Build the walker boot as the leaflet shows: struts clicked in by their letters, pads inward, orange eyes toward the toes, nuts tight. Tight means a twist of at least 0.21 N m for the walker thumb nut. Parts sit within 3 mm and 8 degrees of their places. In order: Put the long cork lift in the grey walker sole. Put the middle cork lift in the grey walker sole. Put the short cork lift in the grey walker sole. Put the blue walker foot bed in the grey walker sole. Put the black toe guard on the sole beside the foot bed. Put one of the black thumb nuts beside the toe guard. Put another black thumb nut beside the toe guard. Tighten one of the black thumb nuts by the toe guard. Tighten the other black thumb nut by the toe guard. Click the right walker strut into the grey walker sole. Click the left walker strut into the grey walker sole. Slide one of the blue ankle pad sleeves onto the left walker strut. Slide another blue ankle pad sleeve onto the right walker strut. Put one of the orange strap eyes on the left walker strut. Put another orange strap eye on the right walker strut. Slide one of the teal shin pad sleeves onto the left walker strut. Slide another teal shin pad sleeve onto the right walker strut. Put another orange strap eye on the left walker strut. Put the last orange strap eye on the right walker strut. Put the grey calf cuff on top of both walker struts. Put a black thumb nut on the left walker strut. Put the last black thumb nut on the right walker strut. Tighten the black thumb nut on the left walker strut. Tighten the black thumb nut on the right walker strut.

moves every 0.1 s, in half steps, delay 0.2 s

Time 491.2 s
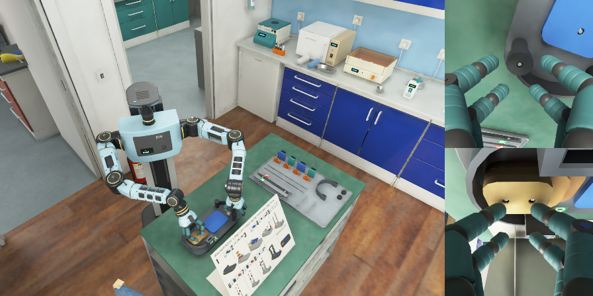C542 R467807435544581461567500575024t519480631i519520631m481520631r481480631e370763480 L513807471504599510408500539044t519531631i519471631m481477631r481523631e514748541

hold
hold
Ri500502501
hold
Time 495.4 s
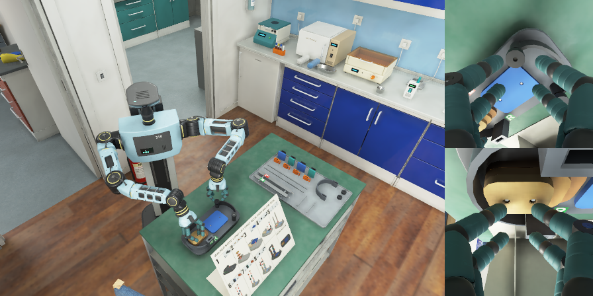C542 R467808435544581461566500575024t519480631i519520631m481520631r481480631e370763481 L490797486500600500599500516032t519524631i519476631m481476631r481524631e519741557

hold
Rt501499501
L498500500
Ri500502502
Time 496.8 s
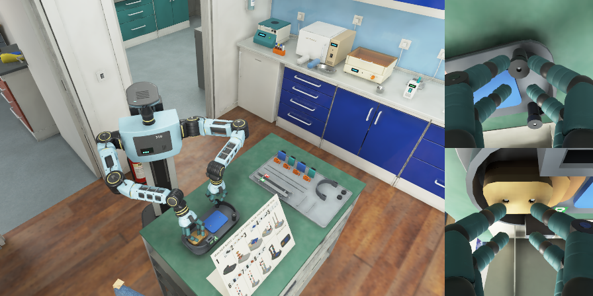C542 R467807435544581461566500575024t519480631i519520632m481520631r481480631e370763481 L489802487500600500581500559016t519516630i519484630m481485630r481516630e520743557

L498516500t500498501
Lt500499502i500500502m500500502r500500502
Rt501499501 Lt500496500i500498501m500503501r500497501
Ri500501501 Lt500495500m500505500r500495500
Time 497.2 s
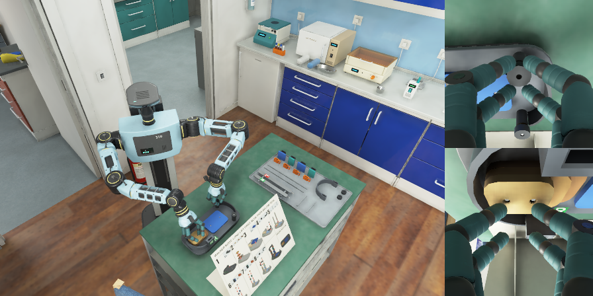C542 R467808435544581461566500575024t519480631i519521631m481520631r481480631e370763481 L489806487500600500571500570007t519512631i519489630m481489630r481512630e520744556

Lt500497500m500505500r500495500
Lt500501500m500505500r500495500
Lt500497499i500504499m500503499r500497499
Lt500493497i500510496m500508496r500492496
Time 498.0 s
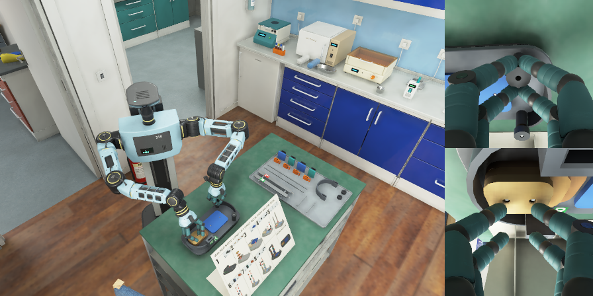C542 R467807435544581461566500575024t519480631i519520631m481520631r481480631e370763481 L489806487500600500572500570000t519506630i519492630m481493631r481506630e520744556

L498500500500644500500i500509496m500511495r500489495
L498498500500652500500t499493497i500511495m500513494r500488494e498498496
L498498500500654500500t499492497i500512494m500514493r500486493
Rt500499501 L498498500500656500500i500513494
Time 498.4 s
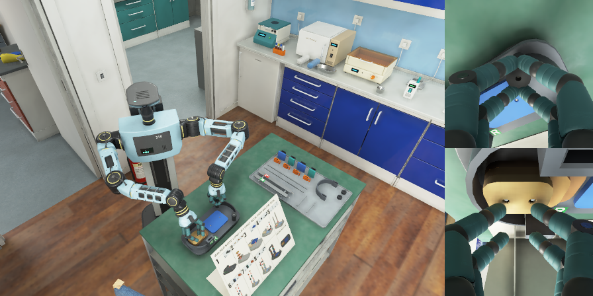C542 R467808435544581461566500575024t519480631i519520631m481520631r481480631e370763481 L489807487500600500599500515000t519505630i519492630m481494630r481506630e520744556

L498500500500656500500m500514493
L498500500500656498500r500485493
R498510500 L500500500498656498500e500500500
L500500500498656500500
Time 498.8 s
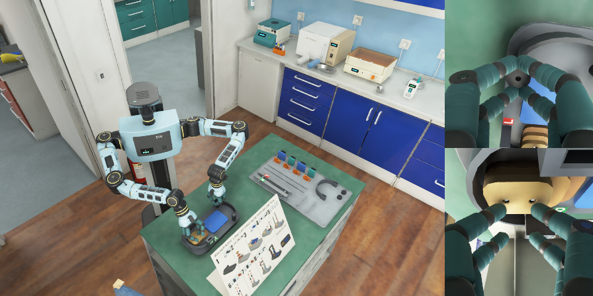C542 R467808435544581461566500575024t518480631i519520631m481520631r481480631e370763481 L489807487499600500574501433000t519504630i519492630m481494630r481506630e520745556

L500500500500656500500m500515493
L500500500500654500500
Rt501499501 L500500500500654500500
L500500500500654500500i500513494e500500500
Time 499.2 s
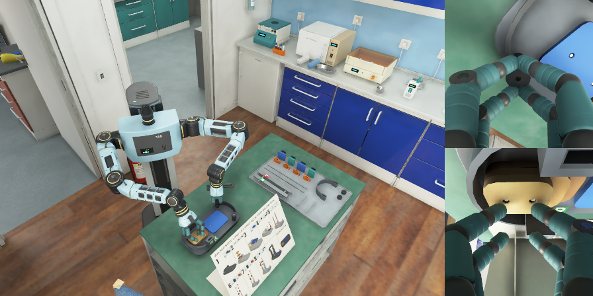C542 R467808435544581461567500575024t518480631i519520631m481520631r481480631e370763481 L489807486500600500485500401000t519504630i519492630m481494630r481505630e520745556

Ri500501501 L500500500500656500500t500492496
L500500500500656500500
L500500500500656500500
L500500500500656500500t499492496e500500500
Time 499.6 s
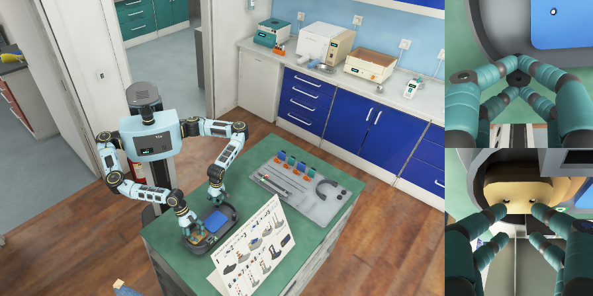C542 R467807435544581461567500575024t518480631i519520631m481520631r481480631e370763481 L489807487500600500421500439000t519504630i519493630m481494631r481506630e520746556

L500500500500656500500
L500500498500656500500
L500500500500656502500m500515492
Rt501498500 L500500500500630502500
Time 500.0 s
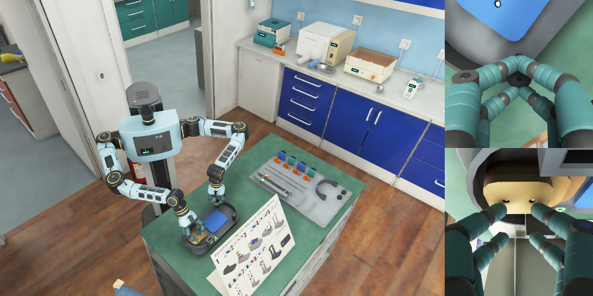C542 R467807435544581461566500575024t519480631i519520631m481520631r481480631e370763481 L489807487500600500403500523000t519501628i519495629m481494630r481506631e520746556

L500500500500582500500
hold
hold
L500500500500502500500
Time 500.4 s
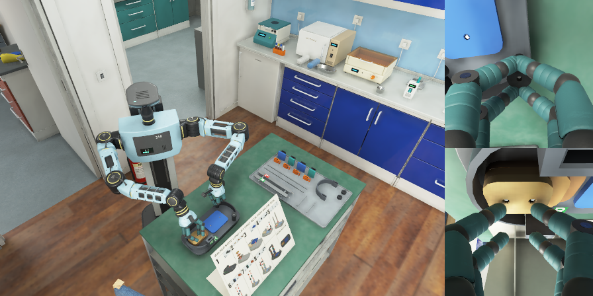C542 R467807435544581461566500575024t519480631i519520631m481520631r481480631e370763481 L489807487500600500439500579000t519502629i519495629m481495630r481506631e520747556

Rt501499500
Ri500502500
L498500500500508500500
L498498500500548500500e500496500
Rt500499501 L498500500500596500500
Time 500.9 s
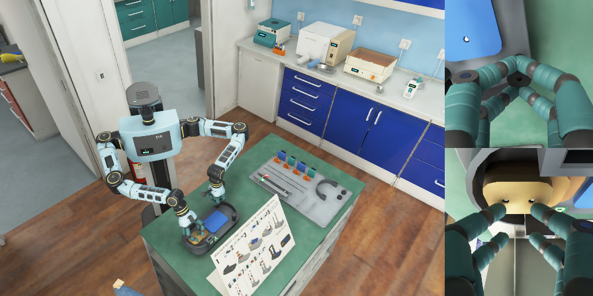C542 R467808435544581461566500575024t519480631i519520631m481520631r481480631e370763481 L489807487500600500440500580000t519502628i519495629m481495630r481506631e520747556

L498500500500634500500t499496499i500509496m500513494r500487494
L498500500500642500500t499496498r500486493
Ri500501501 L500500500500606500500t499500500i500505498m500508496r500492496e500500500
Lt499509501i500496500m500497499r500502499
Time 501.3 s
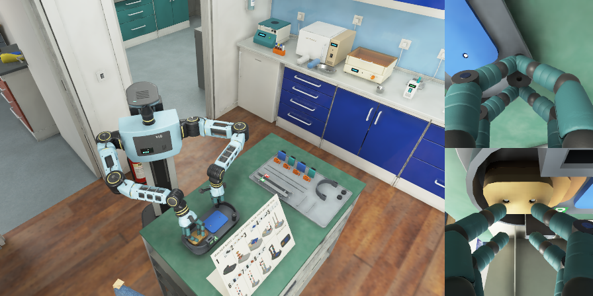C542 R467808435544581461566500575024t519480631i519520631m481520631r481480631e370763481 L489807487500600500477500597000t519502629i519495629m481494630r481506631e520747556

Lt499514502i500489501m500490500r500510500
Lt499515503i500488502m500489501r500511501
Ri500501501 Lt499513502i500488502m500488501r500511501
Lt500506501i500492502m500494501
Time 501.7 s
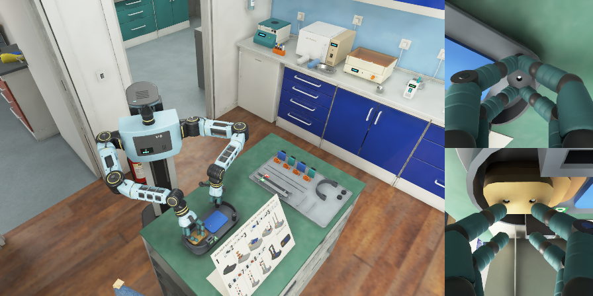C542 R467808435544581461567500575024t518480631i519520631m481520631r481480631e370763481 L489807487500600500523500597000t519507629i519493629m481492630r481508630e520747556

Lt500501500i500498501m500498500r500502500
L496500500500492500500t500498500m500501500r500499500
L498500500500452500500i500502500
L498500500500404500500
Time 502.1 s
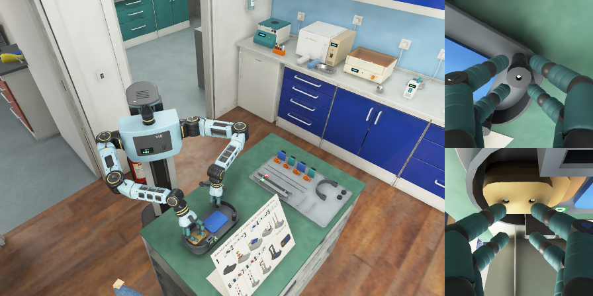C542 R467808435544581461567500575024t518480631i519520631m481520631r481480631e370763481 L490807487500600500522500597020t518518631i519482632m481482631r481518631e520747556

L498498500500366500500e498498496
L498498500500350500500
L498498500500346500500
L498500500500346500500e500492502
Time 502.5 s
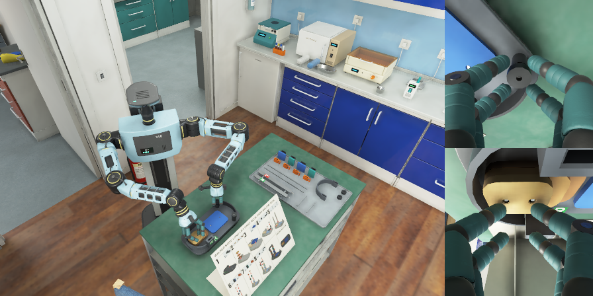C542 R467808435544581461567500575024t518480631i519520631m481520631r481480631e370763481 L489807487500600500471500596017t518517631i519483631m481483631r481517631e520747556

Rt501500501 L498500500500346500500
L498500500500346500500
L498500500500344500500
Rt501499501 L498500500500344500500
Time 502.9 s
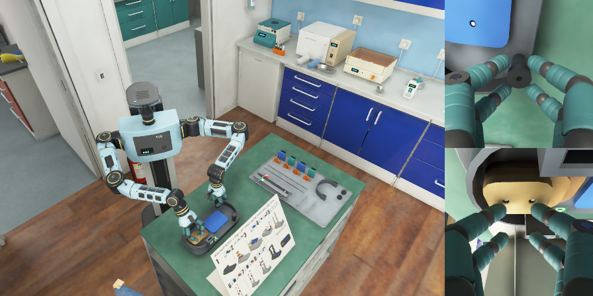C542 R467807435544581461567500575024t519480631i519520631m481520631r481480631e370763481 L489807487500600500408500539017t518517631i519483631m481483631r481516631e520746556

L498500500500344500500e500498500
L498500500500346500500
L498500500500346498500
Rt501499500 L498500500500344498500e498496496
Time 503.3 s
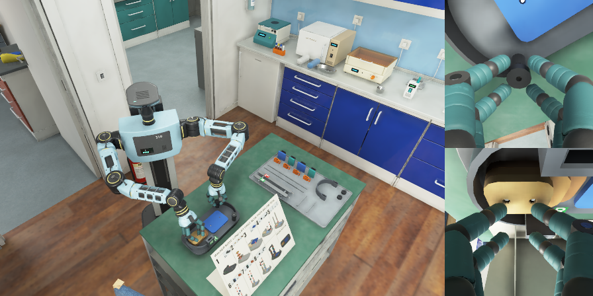C542 R467807435544581461567500575024t519480631i519520631m481520631r481480631e370763481 L489807487499600500411500454017t518517631i519483631m481483631r481516631e520746556

L500500500500344498500
L500498500500344500500
L498498500500346500500e498492498
L498498500500346500500
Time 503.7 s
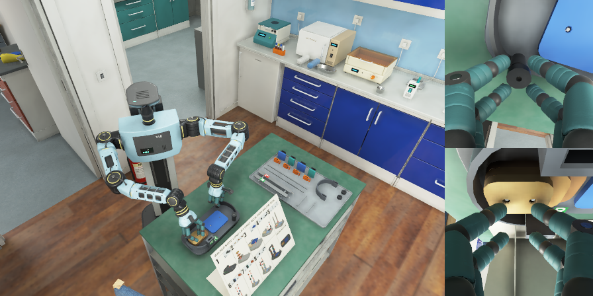C542 R467807435544581461566500575024t519480631i519520631m481520631r481480631e370763481 L489807487500600500479500402017t518517631i519483631m481483631r481516631e520746556

L498500500500344500500
L498500500500344500500
L498500500500344500500
L498500498500346500500e498494496
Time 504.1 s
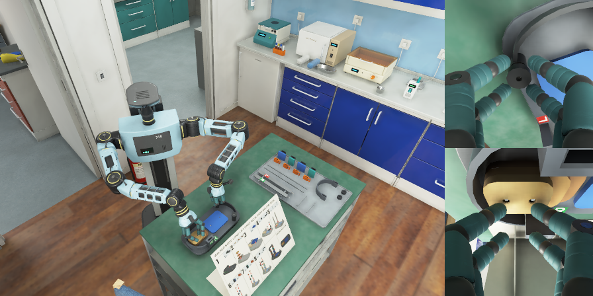C542 R467807435544581461566500575024t519480631i519520631m481520631r481480631e370763481 L489807487500600500562500421017t518517631i519483631m481483631r481516631e520745556

L498500498500346500500
L500500500500344500500t500494500i500506500m500505500r500495500
L498500500500344500500
L500500500500352502500t500494500i500506500m500505500r500495500e498496498
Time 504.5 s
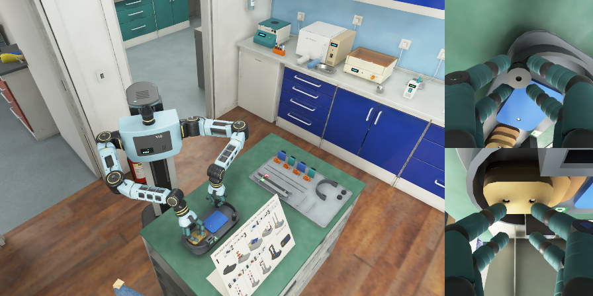C542 R467807435544581461566500575024t519480631i519520631m481520631r481480631e370763481 L489807486500600500600500497017t518517631i519483631m481483631r481516631e520744556

Rt500499500 L498500500500394502500t500494500i500506500m500505500r500495500
L498498500500440500500t500494500i500506500m500505500r500495500
L498498500500478500500t500499500i500506500m500505500r500495500
Lm500501500r500495500
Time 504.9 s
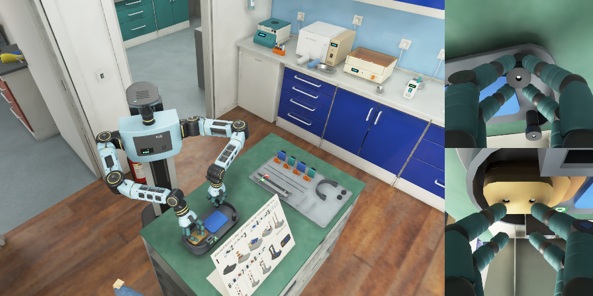C542 R467807435544581461566500575024t519480631i519520631m481520631r481480631e370763481 L489807487500600500575500566003t518510632i519490632m481489631r481511631e520744556

Lt500495498i500505498m500504498r500496498
Lt500490496i500510495m500510496r500491496
Rt500499501 Lt500489495i500512493m500512494r500489494
Li500512494m500512495
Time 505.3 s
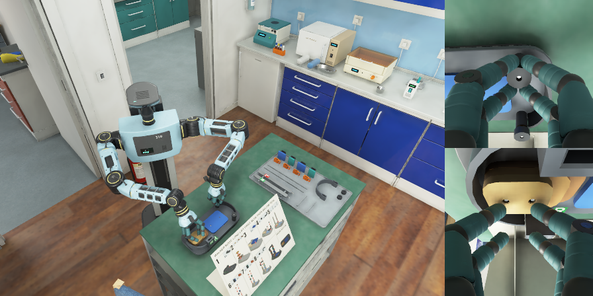C542 R467808435544581461566500575024t519480631i519520631m481520631r481480631e370764481 L489807487500600500571500570000t519508631i519493632m481491631r481508631e520744556

L500498500500528500500i500512494m500511495r500490495
L498498500500574500500
Rt501499501 L498498500500618500500t500493497
L498498500500644500500t500492497i500513494m500511495r500490495
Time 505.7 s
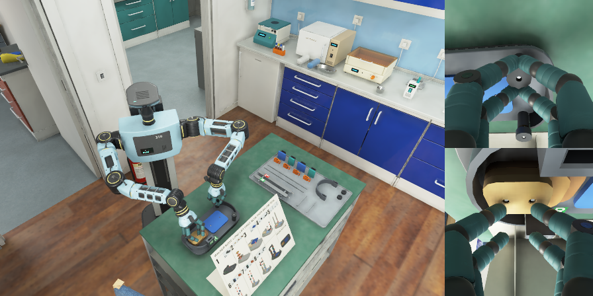C542 R467808435544581461567500575024t518480631i519520631m481520631r481480631e370763481 L489807487500600500580500560000t519506630i519494631m481493630r481506630e520744556

L498498500500652500500t500491496i500514493m500512494r500488494e500498500
L500498500500654500500t499490496i500516492m500514493r500487493
L498498500500656498500t499490495i500517491r500486493
L498498500500656498500
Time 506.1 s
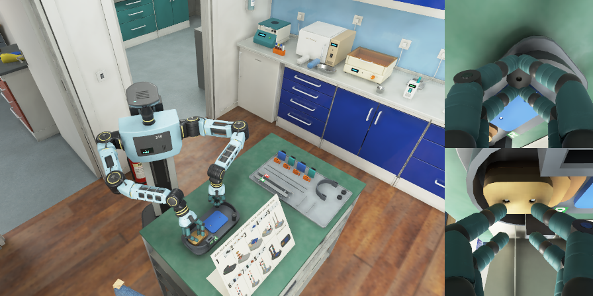C542 R467807435544581461567500575024t518480631i519520631m481520631r481480631e370763481 L489807487499600500600501493000t519505630i519494631m481493630r481506630e520745556

Rt501499500 L498498500500656500500
Ri500501500 L500498500500656500500e500498500
L500498500500656500500
L498498500498656500500
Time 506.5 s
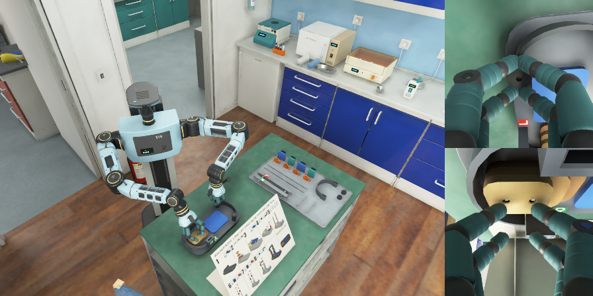C542 R467807435544581461567500575024t519480631i519520631m481520631r481480631e370763481 L489807487500600500558500419000t519505630i519494631m481494630r481506630e520745556

L498498500498656500500
L498498500500656500500
L498498500500656500500
L498498500500656500500e498498496
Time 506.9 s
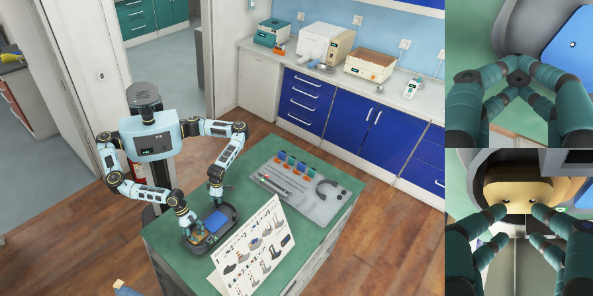C542 R467808435544581461566500575024t519480631i519520631m481520631r481480631e370763481 L489807487500600500474500403000t519505630i519494631m481494630r481506630e520745556

L498498500500656500500
L498498500500656500500
L498498500500654500500m500514493
Ri500500501 L498498500500654500500
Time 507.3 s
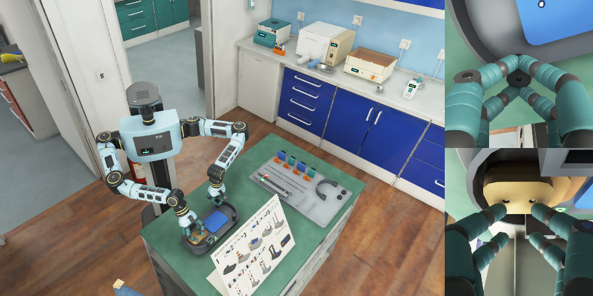C542 R467808435544581461566500575024t519480631i519520631m481520631r481480631e370763481 L489807487500600500405500469000t519505630i519494631m481494630r481506630e520746556

L498498500500656500500e500500500
L498498500500656500500
L498496500500656502500
L498498500500656500500
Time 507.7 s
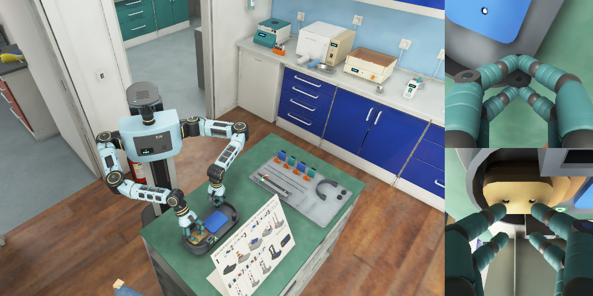C542 R467808435544581461566500575024t519480631i519520631m481520631r481480631e370763481 L489807487500600500410500544000t519505630i519494631m481494630r481506630e520747556

Ri500501501 L498498500500656500500e500500500
Rt500499501 L498498500500656500500
L498496500502630500500t500492496i500514492m500512494r500488494
L498496500502582500500t500500498i500505496m500503497r500497497
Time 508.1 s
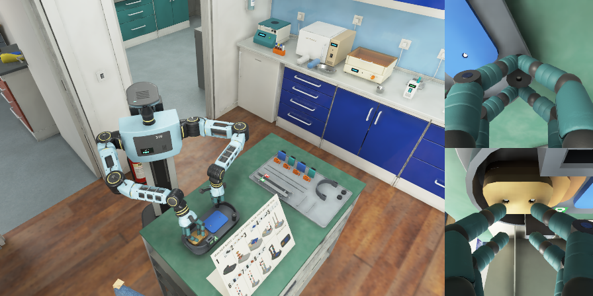C542 R467808435544581461566500575024t519480631i519520631m481520631r481480631e370763480 L489807487500600500477500597000t519505630i519494631m481494630r481506630e520747556

L498496500500538500500t500508500i500494499m500493500r500507500
Lt499511501i500490500m500490501r500510501
Lt499511501i500489500m500490501r500511501
Lt499507501i500491501r500510501
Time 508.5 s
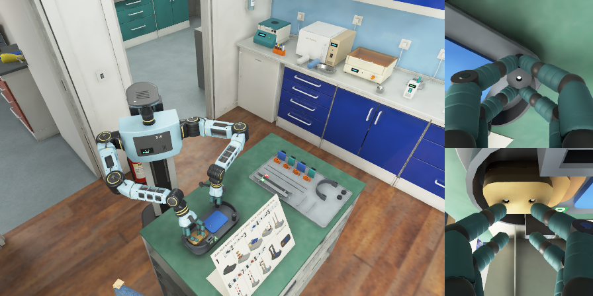C542 R467808435544581461567500575024t518480631i519520631m481520631r481480631e370763481 L489807486500600500523500597001t519509630i519491630m481491630r481509630e520747556

Lt500502500i500497500m500497500r500504500
Lr500500501
Rt501499500 L498502500500474500500i500501500r500498500
L498500500500426500500
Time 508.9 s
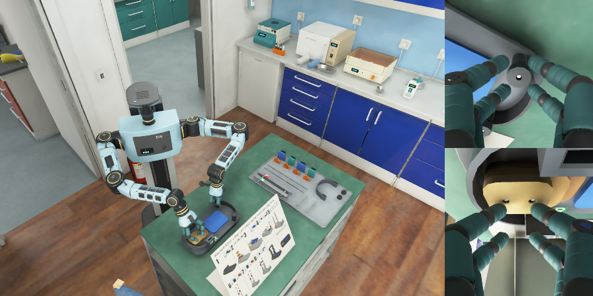C542 R467807435544581461567500575024t518480631i519520631m481520631r481480631e370763481 L489807487500600500524500597018t518517631i519482631m481483631r481518631e520747556

L498500500500382500500e498498496
L500500500500356500500
L500500500500348500500
L498500500500346500500e498496496
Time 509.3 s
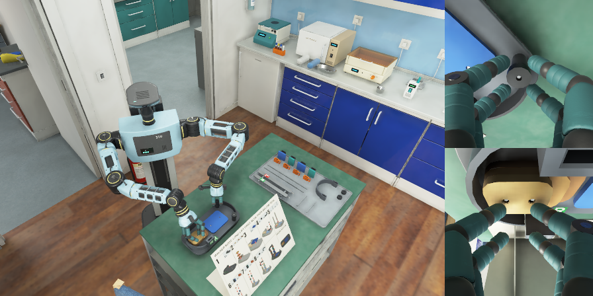C542 R467808435544581461566500575024t519480631i519520631m481520631r481480631e370763481 L489807487500600500472500596017t519517631i519483631m481483631r481517631e520747556

Rt501500501 L498498500500344500500
Ri500502501 L498498500500344500500
L498498500500344500500e498492498
L498500500500346500500
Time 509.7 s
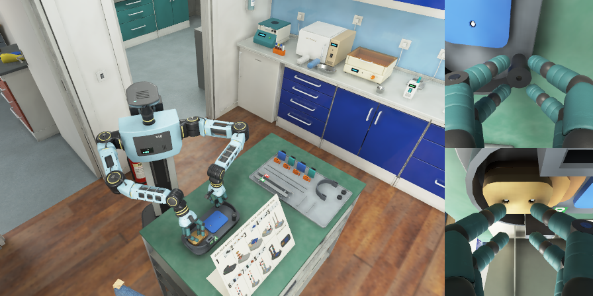C542 R467807435544581461566500575024t519480631i519520631m481520631r481480631e370763481 L489807487500600500408500540017t519517631i519483631m481483631r481517631e520746556

Rt501499500 L498500500500346500500
Ri500501500 L498500500500344500500
L498500500500344500500
L498500500500344500500e498496496
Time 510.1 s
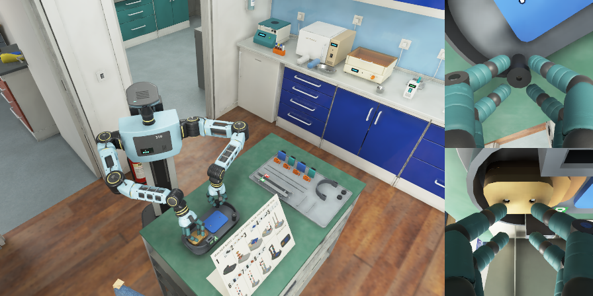C542 R467807435544581461566500575024t519480631i519520631m481520631r481480631e370763481 L489807487500600500406500465017t519517631i519483631m481483631r481517631e520746556

L498500500500346500500
L498498500500346500500
L498500500502344500500
L498500500502344500500e498494496
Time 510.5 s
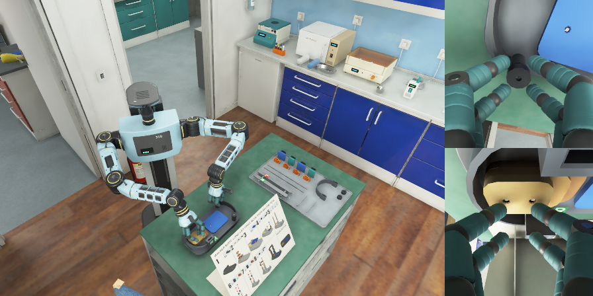C542 R467808435544581461566500575024t519480631i519520631m481520631r481480631e370763481 L489807487500600500467499405017t519517631i519483631m481483631r481517631e520745556

L498500500502344500500
Ri500501501 L498498500500344500500
L498500500500344500500
L498500500500344500500
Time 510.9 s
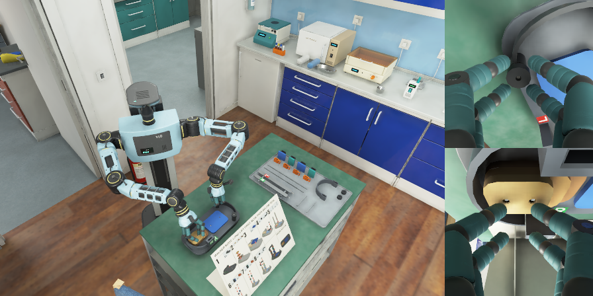C542 R467808435544581461566500575024t519480631i519520631m481520631r481480631e370763481 L489807487500600500552500415017t519517631i519483631m481483631r481517631e520745556

L498500500500346500500e498494498
L498500500502346500500
L498498500502346500500t500496500i500504500m500504500r500495500
L500498500500344500500
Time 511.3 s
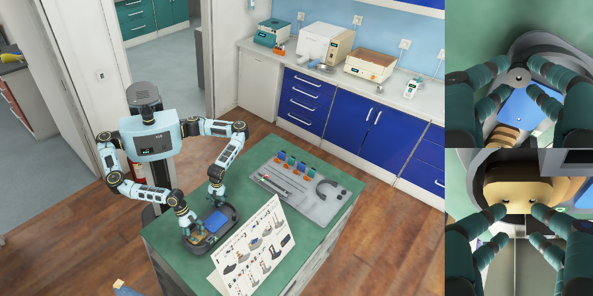C542 R467808435544581461566500575024t519480631i519520631m481520631r481480631e370763481 L489807487500600500599500486017t519517631i519483631m481483631r481517631e520745556

L500500500500370500500t500496500i500504500m500504500r500495500
L500500500500418500500t500496500i500504500m500504500r500495500
L498500500500462500500t500496500i500504500m500504500r500495500
Lt500496500i500504500m500504500r500495500
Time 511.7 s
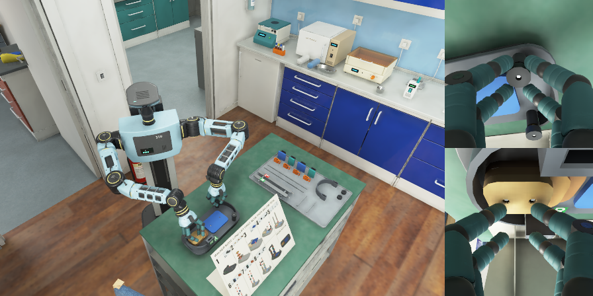C542 R467808435544581461566500575024t519480631i519520631m481520631r481480631e370763481 L490807487500600500578500563010t519513631i519487631m481487631r481512631e520744556

Lt500495500i500505500m500504500r500495500
Lt500501500i500505500m500504500r500495500
Lt500501500i500505500m500500501
Lt500498499i500503499m500502499r500497498
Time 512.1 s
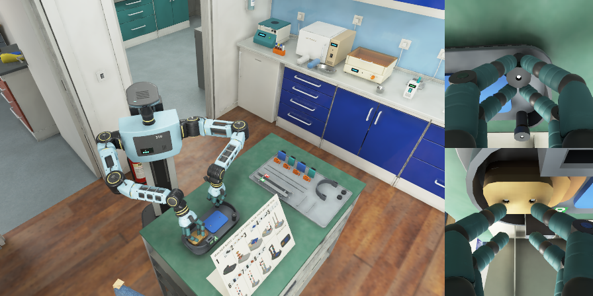C542 R467808435544581461566500575024t519480631i519520631m481520631r481480631e370763481 L489807487500600500571500570002t519509631i519490631m481490631r481508632e520744556

L498500500500508500500t500492497i500508496m500508496r500491495
L498500500500550500500t500489496i500513493m500514493r500486492e498492498
L498500500500596500500i500514492r500485492
L498500500500634500500i500513493r500486493
L498498500500650500500t500491496i500514493m500514493r500485492
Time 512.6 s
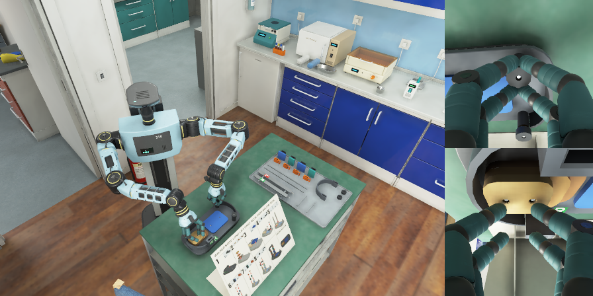C542 R467808435544581461566500575024t519480631i519520631m481520631r481480631e370763481 L489807487500600500576500565000t519507630i519493631m481493630r481506631e520744556

L498498500500654500500i500514493
L498498500500656500500
L498498500500656500500t499492496r500484492e500498500
L498498500500656498500
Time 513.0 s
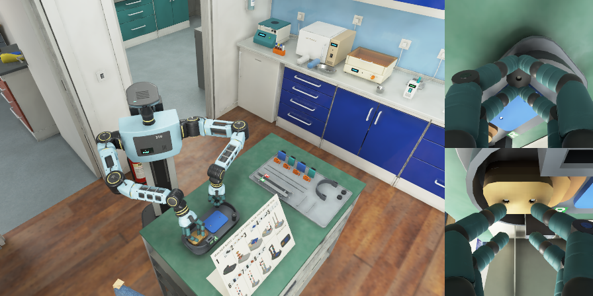C542 R467808435544581461566500575024t519480631i519520631m481520631r481480631e370763481 L489807487500600500598500482000t519505630i519493630m481493630r481506630e520745556

L498498500500656498500
L498498500500656500500
L498498500500656500500
L498500500500654500500e500498500
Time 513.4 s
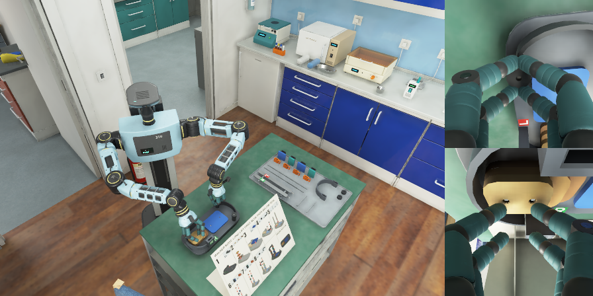C542 R467808435544581461566500575024t519480631i519520631m481520631r481480631e370763481 L489807487500600500548500412000t519505630i519493630m481493630r481505630e520745556

L498500500498654500500
L498498500500656500500
Rt500499501 L500498500500656500500
L500498500500656500500
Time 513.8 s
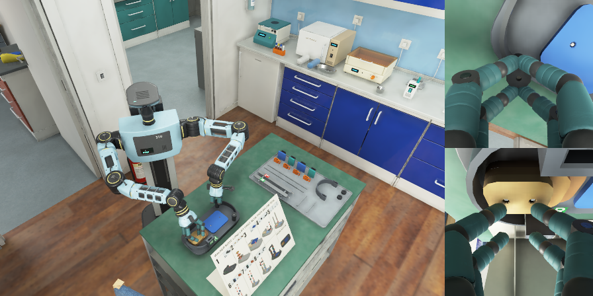C542 R467807435544581461566500575024t519480631i519520631m481520631r481480631e370763481 L489807487500600500464500407000t519505630i519493630m481493630r481505630e520745556

L498498500500656500500
L498500500500656500500e500500500
L498500500500656500500
L498498500500656500500
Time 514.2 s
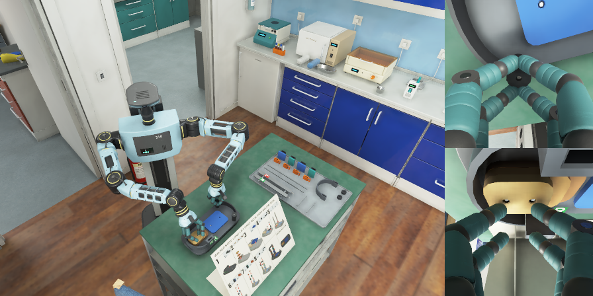C542 R467807435544581461567500575024t518480631i519520631m481520631r481480631e370763481 L489807487500600500405500469000t519505630i519493630m481493630r481505631e520746556

L498498500500656500500
L498500500500654500500e500498500
L498500500500654500500
L498498500500654500500
